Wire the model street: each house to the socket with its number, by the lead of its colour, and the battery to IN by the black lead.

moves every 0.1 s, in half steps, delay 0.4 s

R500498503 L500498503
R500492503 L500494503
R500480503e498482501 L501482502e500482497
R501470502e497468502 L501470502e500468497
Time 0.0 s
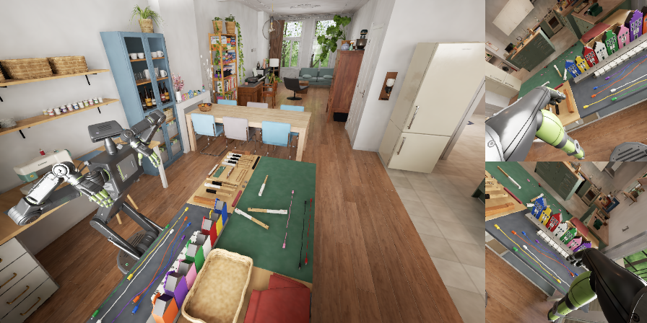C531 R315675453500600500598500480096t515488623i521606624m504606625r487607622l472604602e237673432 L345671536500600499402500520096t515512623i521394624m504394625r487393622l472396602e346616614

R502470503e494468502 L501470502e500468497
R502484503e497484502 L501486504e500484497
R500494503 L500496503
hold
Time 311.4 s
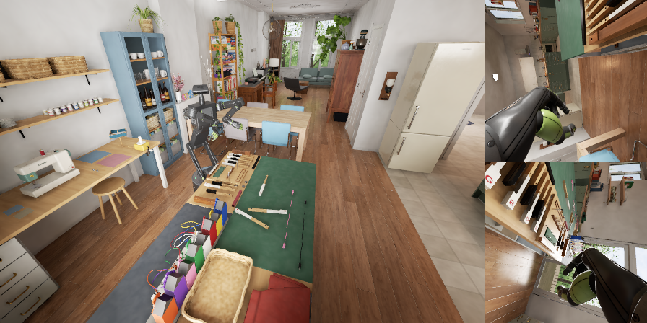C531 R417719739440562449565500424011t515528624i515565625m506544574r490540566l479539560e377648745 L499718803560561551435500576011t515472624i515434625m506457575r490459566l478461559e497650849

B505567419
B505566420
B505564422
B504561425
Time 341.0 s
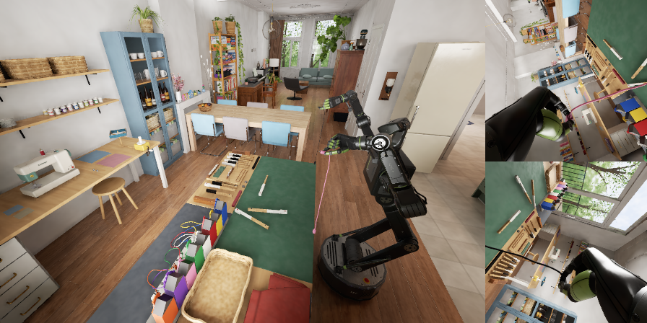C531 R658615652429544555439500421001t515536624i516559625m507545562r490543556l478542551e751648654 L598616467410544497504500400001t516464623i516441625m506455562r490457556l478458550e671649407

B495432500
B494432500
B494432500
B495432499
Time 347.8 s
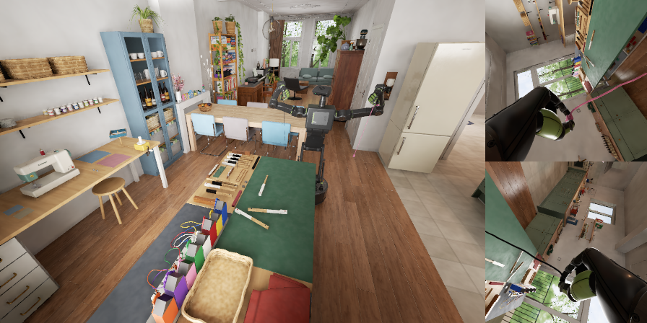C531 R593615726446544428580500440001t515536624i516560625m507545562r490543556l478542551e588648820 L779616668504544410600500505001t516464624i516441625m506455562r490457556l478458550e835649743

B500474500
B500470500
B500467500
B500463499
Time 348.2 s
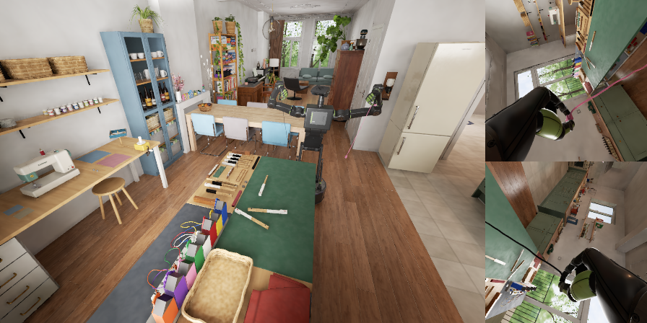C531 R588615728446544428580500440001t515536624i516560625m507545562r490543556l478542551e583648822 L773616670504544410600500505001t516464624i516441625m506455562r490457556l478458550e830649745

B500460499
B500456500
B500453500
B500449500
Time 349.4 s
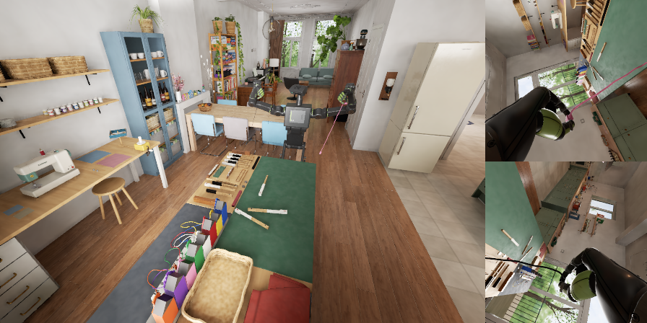C531 R532615745445544428580500439001t515536624i516560625m507545562r490543556l478542551e530648839 L718616687504544410600500504001t516464624i516441625m506455562r490457556l478458550e777649761

B500433500
B500432500
B499432499
B499431499
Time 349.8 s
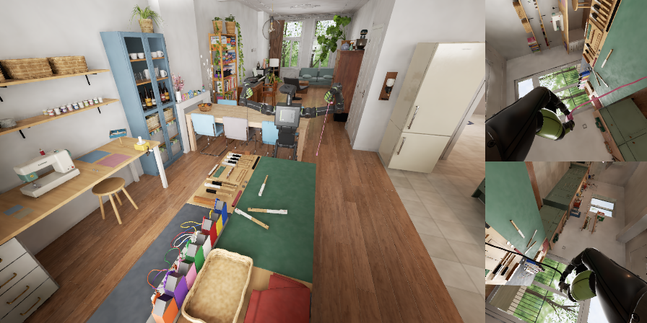C531 R506615754445544429579500439001t515536624i516560625m507545562r490543556l478542551e503648847 L691615696504544410600500504001t516464624i516441625m506455562r490457556l478458550e750649769

B500432499
B500432500
B500433500
B500434500
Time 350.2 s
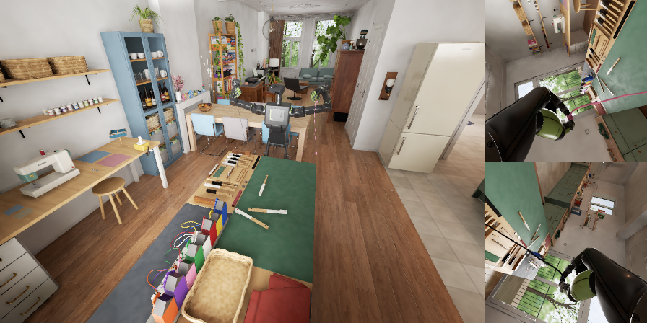C531 R477615763445544429579500439001t515536624i516560625m507545562r490543556l478542551e475648856 L663616705504544410600500504001t516464624i516441625m506455562r490457556l478458550e722649778

B500435499
Lt501490496 B500437499
B500439499
B500441500
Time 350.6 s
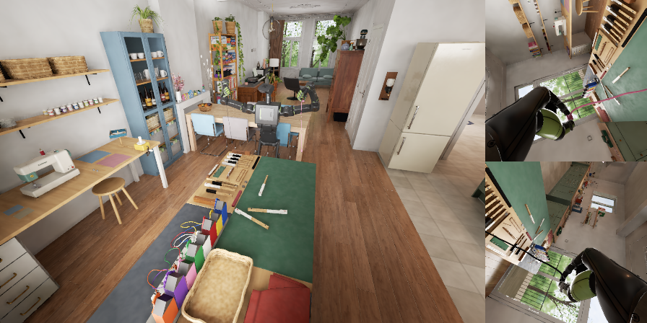C531 R449615773445544429579500439001t515536624i516560625m507545562r490543556l478542551e447648866 L634615714504544410600500504001t516464624i516441625m506455562r490457556l478458550e694649787

B500442500
B500445500
B500448499
B500451499
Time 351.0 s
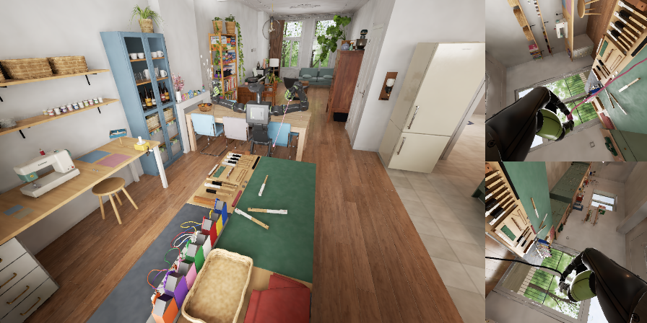C531 R423615781445544429579500439001t515536624i516560625m507545562r490543556l478542551e421648874 L608615722503544410600500504001t516464623i516441625m506455562r490457556l478458550e668649795

B500454500
B500457500
B500460500
B500464500
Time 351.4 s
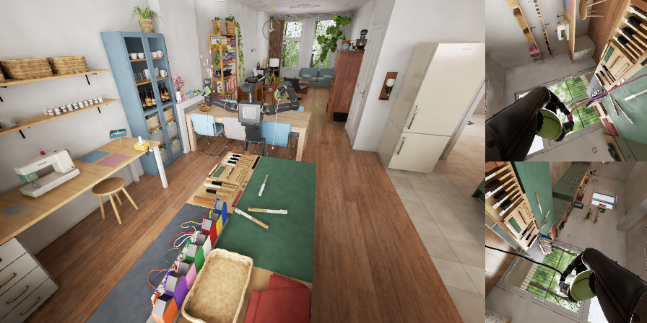C531 R400615789445544429579500439001t515536624i516560625m507545562r490543556l478542551e398648882 L585615729503544410600500504001t516464623i516441625m506455562r490457556l478458550e645649802

B500468500
B500472499
B500476500
B500480500
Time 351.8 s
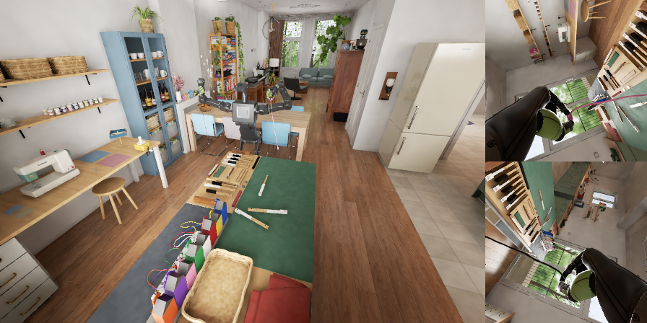C531 R383615794445544429579500439001t515536624i516560625m507545562r490543556l478542551e380648888 L568615735503544410600500504001t516464623i516441625m506455562r490457556l478458550e626649808

B500483500
B500488500
B500492500
hold
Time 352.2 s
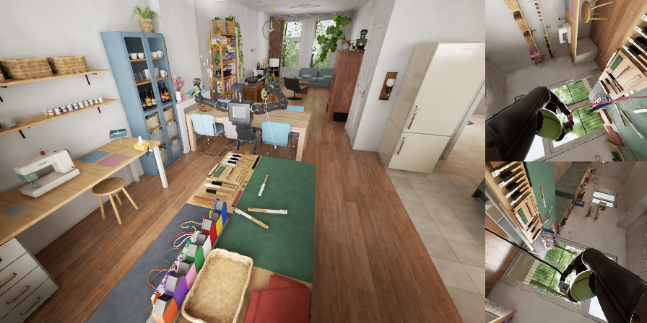C531 R371615798445544429579500439001t515536624i516560625m507545562r490543556l478542551e368648892 L557615738503544410600500504001t516464623i516441625m506455562r490457556l478458550e614649812

B500497502
B500494508
B500488515
B501483522
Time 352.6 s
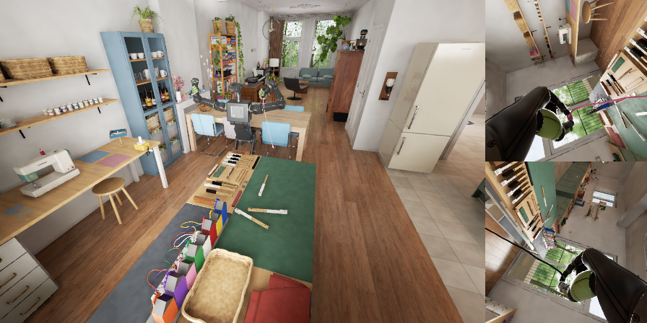C531 R367616800445544429579500439001t515536624i516560625m507545562r490543556l478542551e363648893 L552615740503544410600500503001t516464623i516441625m506455562r490457556l478458550e609649814

B501477529
B501472536
B501468542
B501464547
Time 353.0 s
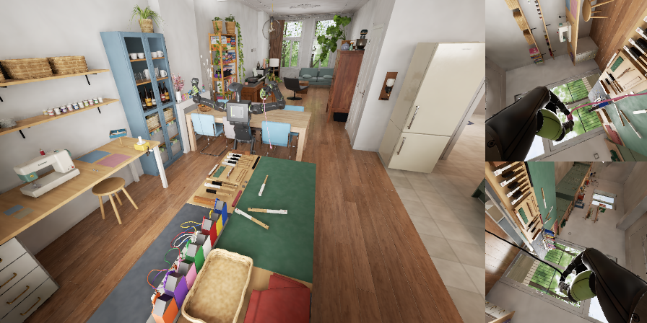C531 R368615796447544427581500441001t515536624i516560625m507545562r490543556l478542551e360648891 L555616742506544410600500507001t516464623i516441625m506455562r490457556l478458550e608649817

B502459553
B503454559
B503451563
B503448567
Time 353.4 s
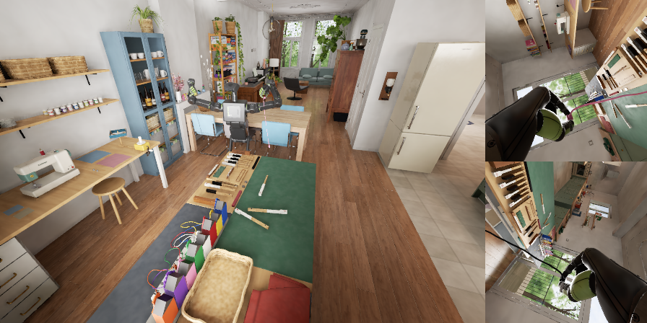C531 R364615786456544422587500451001t515536624i516560625m507545562r490543556l478542551e348648880 L556615754516544411598500518001t516464623i516441625m506455562r490457556l478458550e602649832

Lt500490497 B503445572
B504442576
B505439578
Lt501490497 B505437580
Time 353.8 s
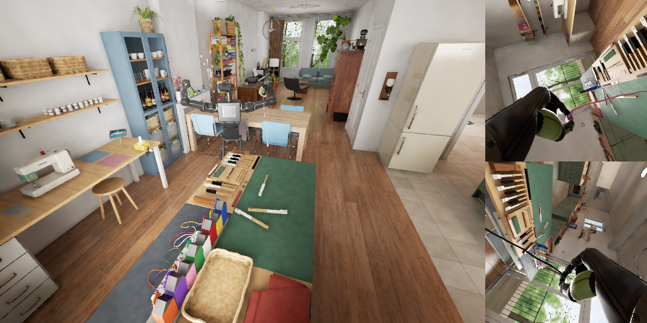C531 R363615769470544415594500467001t515536624i516560625m507545562r490543556l478542551e331648860 L558615772532544416594500535001t516464623i516441625m506455562r490457556l478458550e589649856

B505436582
B505435584
B505435585
B505435585
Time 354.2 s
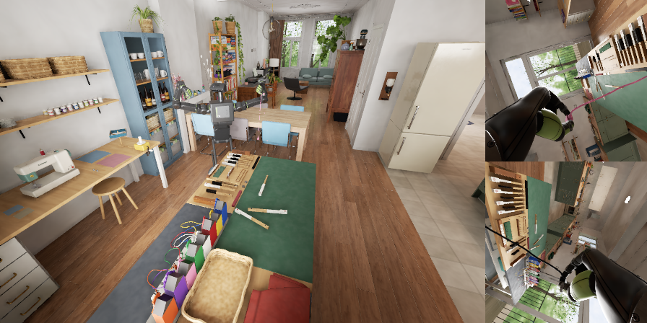C531 R366615748491544410599500490001t515536624i516560625m507545562r490543556l478542551e314648829 L555615795550544425583500556001t515464623i516441625m506455562r490457556l478458550e567649883

B505435585
Lt502490497 B505436583
B505437582
Lt502488496i502512496 B505438580
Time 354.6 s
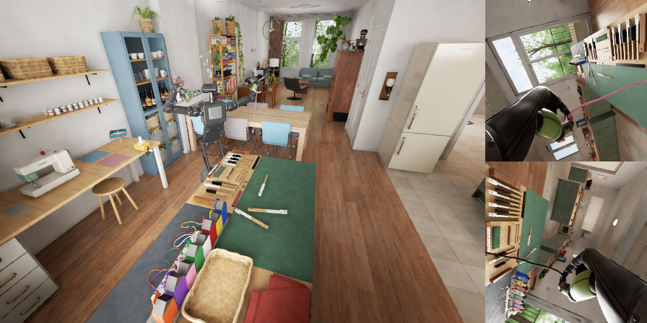C531 R374615725514544411599500515001t515536624i516560625m507545562r490543556l478542551e304648791 L545615818567544440566500575001t515464623i516441625m506455562r490457556l478458550e535649907

B504440578
Lt501490497i501509497 B504443574
B503446570
B503448566
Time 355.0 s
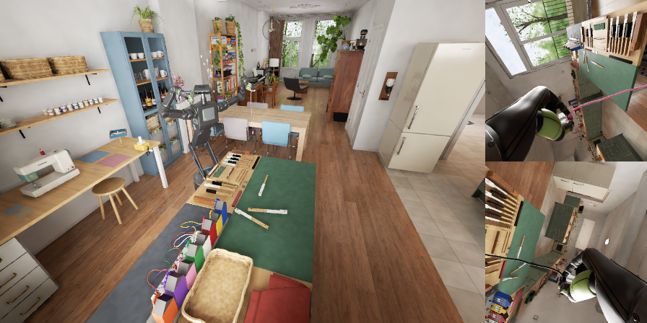C531 R389615705535544417592500539001t515536624i516560625m507545562r490543556l478542551e304648751 L531615838580544459546500589001t515464623i516441625m506455562r490457556l478458550e499649922

B503452562
B503456557
B502460551
B501465546
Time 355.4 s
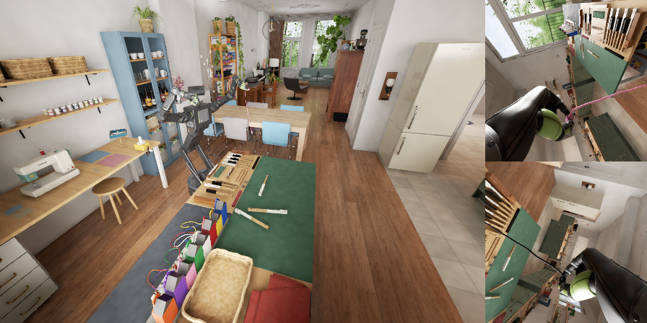C531 R405615691553544427581500558001t515536624i516560625m507545562r490543556l478542551e312648717 L514615852587544478525500597001t515464624i516441625m506455562r490457556l478458550e464649927

B501470540
B501474533
B500479526
B500484520
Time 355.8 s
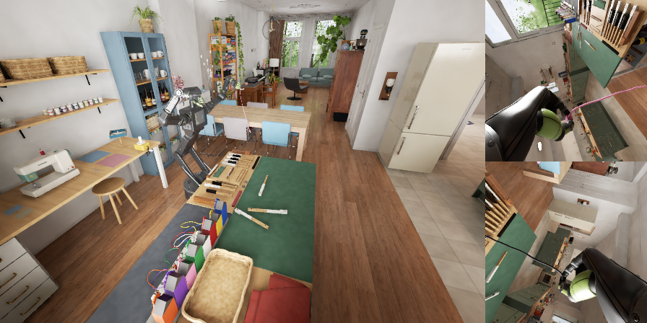C531 R419616683564544437570500571001t515536624i516560625m507545562r490543556l478542551e324648692 L500615860590544493508500600001t515464624i516441625m506455562r490457556l478458550e436649925

B500490514
B500495507
hold
hold
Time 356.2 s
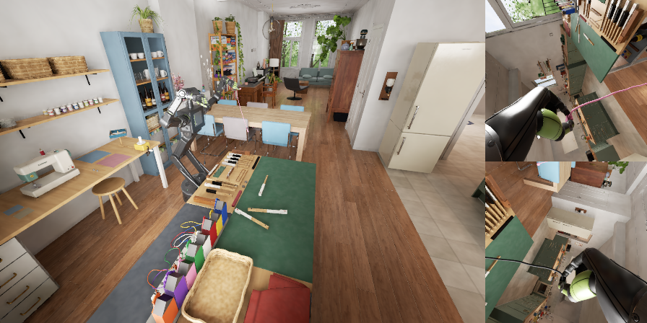C531 R427616680570544443563500578001t515536624i516560625m507545562r490543556l478542551e333648679 L491615863590544501499500600001t515464624i516441625m506455562r490457556l478458550e420649922

hold
hold
hold
hold
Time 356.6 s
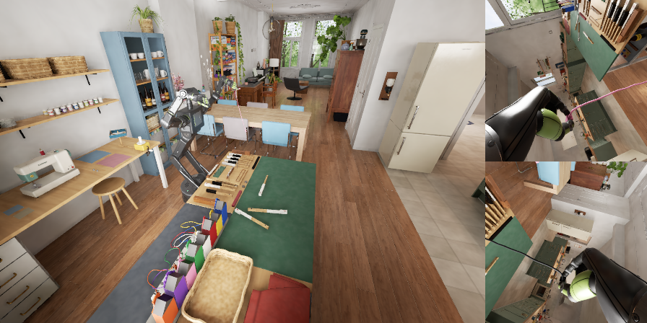C531 R429615680571544445562500579001t515536624i516560625m507545562r490543556l478542551e335648675 L490615864590544503497500600001t515464624i516441625m506455562r490457556l478458550e416649921

hold
hold
B500498500
B500495500
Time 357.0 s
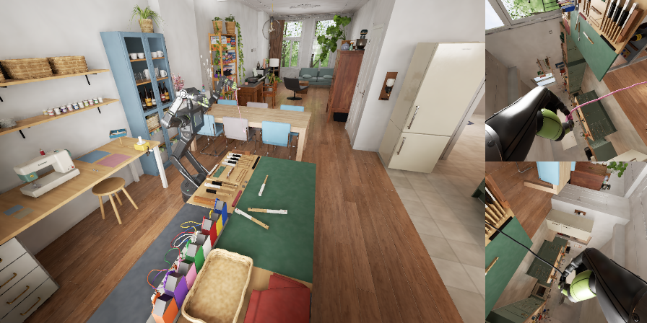C531 R429615680571544444562500579001t515536624i516560625m507545562r490543556l478542551e335648675 L490615865590544503497500600001t515464624i516441625m506455562r490457556l478458550e416649921

B500491500
B501488500
B501484500
B501481500
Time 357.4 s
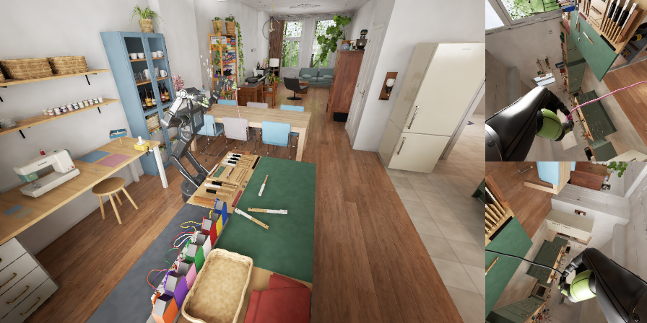C531 R429615680571544444562500579001t515536624i516560625m507545562r490543556l478542551e335648675 L490616864590544503497500600001t515464624i516441625m506455562r490457556l478458550e416649921

B501479500
B501476500
B501473500
B501470500
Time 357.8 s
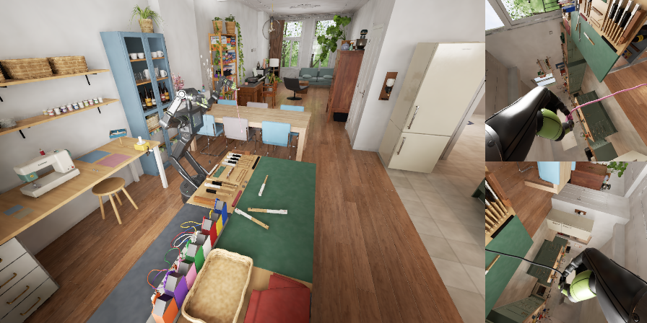C531 R428615674571544444562500579001t515536624i516560625m507545562r490543556l478542551e334648670 L488616859590544503497500600001t515464624i516441625m506455562r490457556l478458550e415649916

B502467500
B502464500
B502461500
B502458500
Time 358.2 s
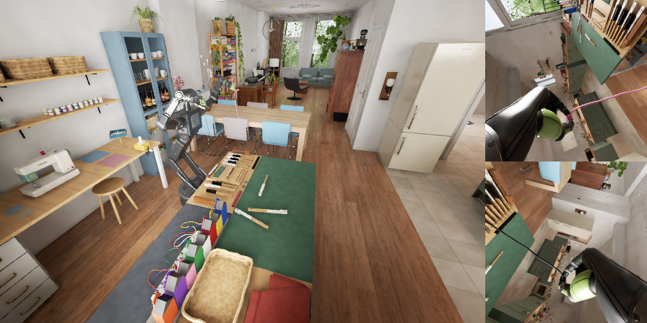C531 R425615664571544444562500579001t515536624i516560625m507545562r490543556l478542551e331648660 L485616849590544503497500600001t515464624i516441625m506455562r490457556l478458550e412649906

B502456500
B502454500
B502452500
B502449500
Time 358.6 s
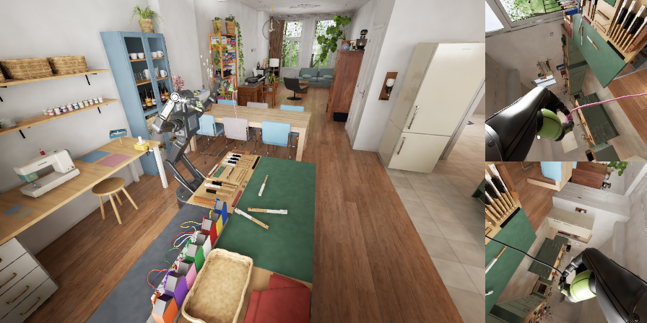C531 R420615648571544444562500579001t515536624i516560625m507545562r490543556l478542551e327648646 L481616833590544503497500600001t515464624i516441625m506455562r490457556l478458550e408649891

B502447500
B503445500
B503443499
B503441499
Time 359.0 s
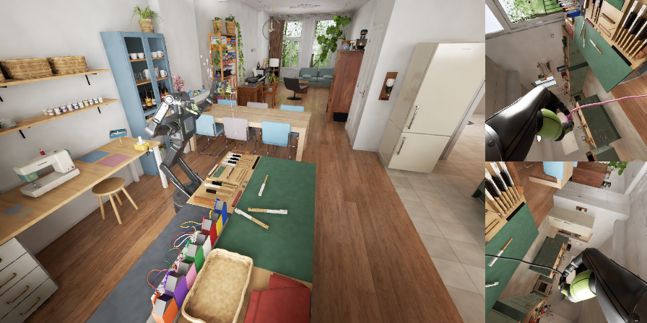C531 R415615628571544444562500579001t515536624i516560625m507545562r490543556l478542551e321648626 L475616813590544503497500600001t515464624i516441625m506455562r490457556l478458550e402649872

B502439500
B503438501
B503436500
B503435500
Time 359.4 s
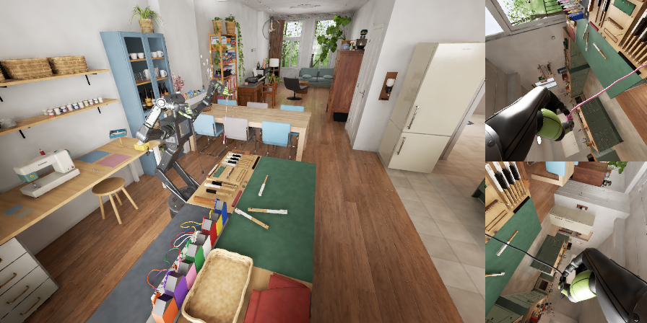C531 R408615605571544444562500579001t515536624i516560625m507545562r490543556l478542551e315648603 L469616789590544502497500600001t515464624i516441625m506455562r490457556l478458550e396649849

B503434500
B503433500
B503432499
B503432500
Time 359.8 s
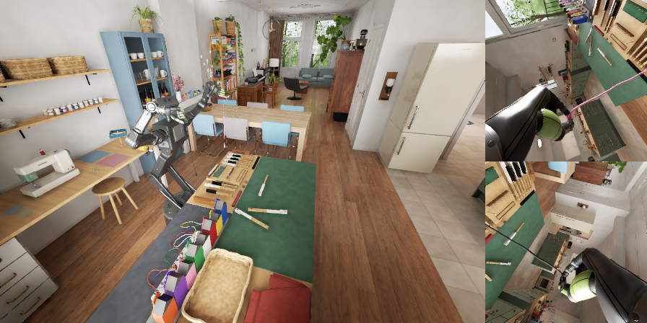C531 R401615578571544444562500579001t515536624i516560625m507545562r490543556l478542551e307648577 L461616763590544503497500600001t515464624i516441625m506455562r490457556l478458550e389649823

B503431500
B503430500
B503430500
B503430500
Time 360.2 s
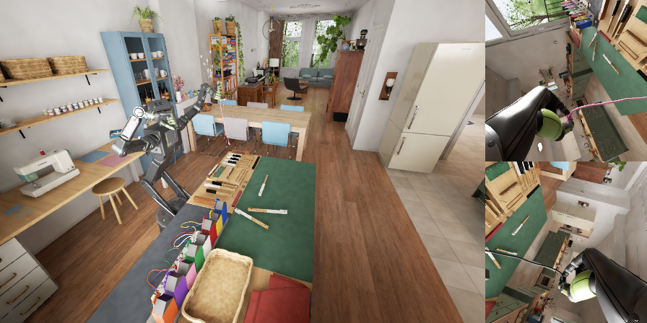C531 R392615550571544444562500579001t515536624i516560625m507545562r490543556l478542551e299648550 L454615735590544502497500600001t515464624i516441625m506455562r490457556l478458550e381649795

B503430500
B503430500
B504431500
B504431500
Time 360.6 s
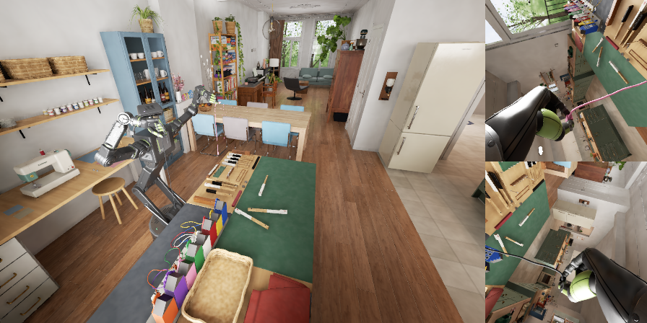C531 R384615521571544444562500579001t515536624i516560625m507545562r490543556l478542551e291648520 L445615706590544503497500600001t515464624i516441625m506455562r490457556l478458550e373649766

B503432500
B503432500
B503433499
B503434499
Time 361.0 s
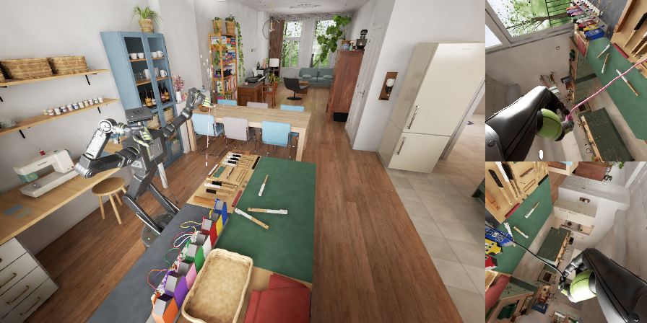C531 R376615492571544444562500579001t515536624i516560625m507545562r490543556l478542551e283648491 L437615676590544503497500600001t515464624i516441625m506455562r490457556l478458550e364649737

B503436500
B503437500
B503438500
Lt502490497 B502440500
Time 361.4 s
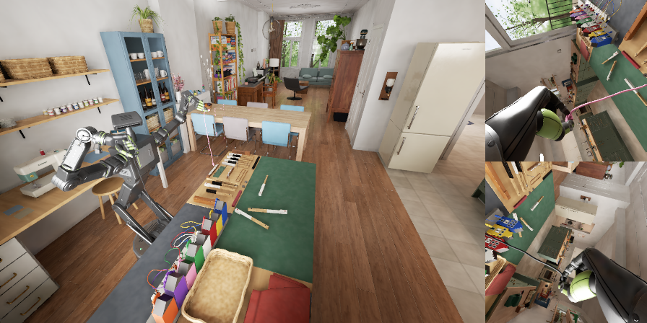C531 R368615463571544444562500578001t515536624i516560625m507545562r490543556l478542551e275648463 L429615648590544502497500600001t515464624i516441625m506455562r490457556l478458550e357649708

B502442500
B503443500
B503445500
B502447500
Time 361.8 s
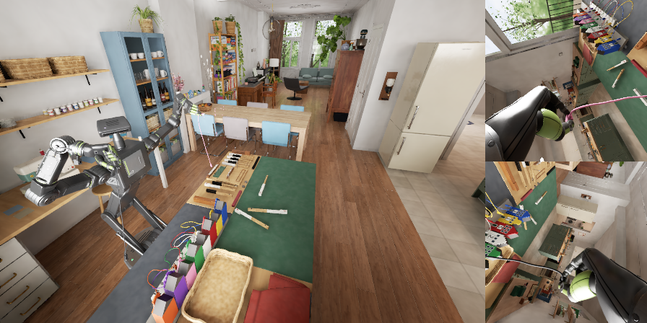C531 R360615437571544444562500579001t515536624i516560625m507545562r490543556l478542551e267648436 L422615621590544502497500600001t515464624i516441625m506455562r490457556l478458550e349649682

B502450500
B502452500
B502454500
B502456500
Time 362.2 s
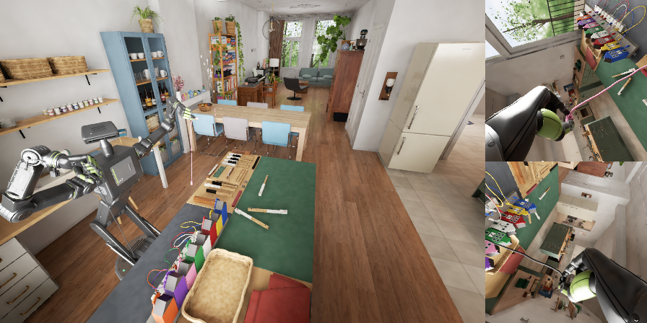C531 R354615413571544444562500579001t515536624i516560625m507545562r490543556l478542551e260648412 L415615598590544502497500600001t516464624i516441625m506455562r490457556l478458550e342649658

B502459500
B502462500
B502465500
B502467500
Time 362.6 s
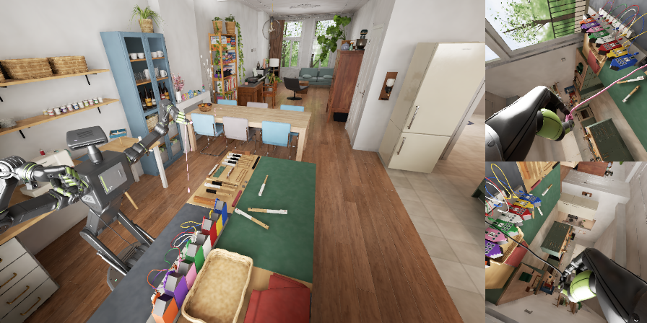C531 R348615393571544444562500579001t515536624i516560625m507545562r490543556l478542551e254648392 L409615578590544502497500600001t516464624i516441625m506455562r490457556l478458550e336649637

B501470500
B501473500
B501477500
B501480500
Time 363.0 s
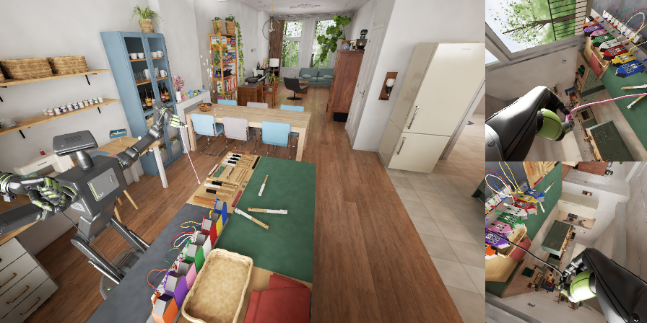C531 R343615377571544444562500579001t515536624i516560625m507545562r490543556l478542551e250648376 L405615562590544503497500600001t516464624i516441625m506455562r490457556l478458550e332649621

B501483500
B501485500
B500488500
B500492500
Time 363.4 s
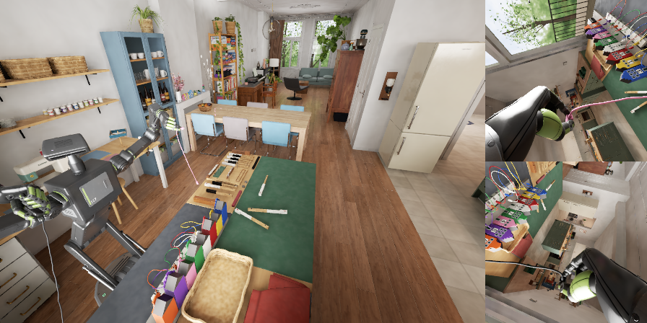C531 R340616366571544444562500579001t515536624i516560625m507545562r490543556l478542551e247648364 L402615551590544503497500600001t516464624i516441625m506455562r490457556l478458550e329649610

B500496500
Rt502510497i501490497
hold
hold
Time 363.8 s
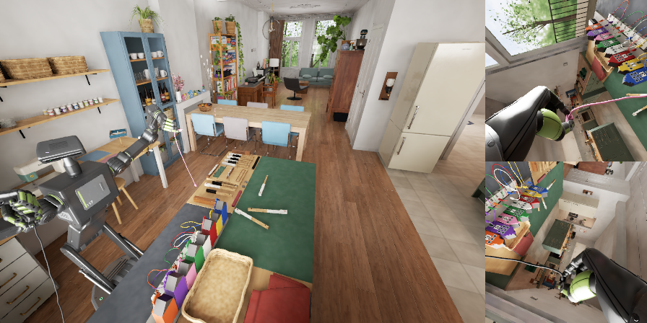C531 R339616361571544444562500579001t515536624i516560625m507545562r490543556l478542551e245648358 L400615546590544503497500600001t516464624i516441625m506455562r490457556l478458550e327649603

hold
hold
hold
hold
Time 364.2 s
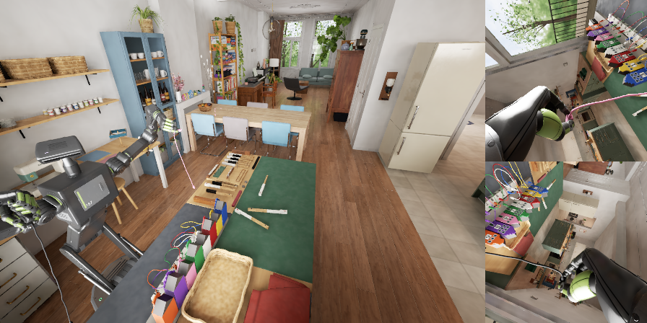C531 R339615361571544444562500579001t515536624i516560625m507545562r490543556l478542551e244648357 L400615546590544502497500600001t516464624i516441625m506455562r490457556l478458550e326649602

hold
R498500501 L498500501
R504510499 L504510499
R513524497 L513522497
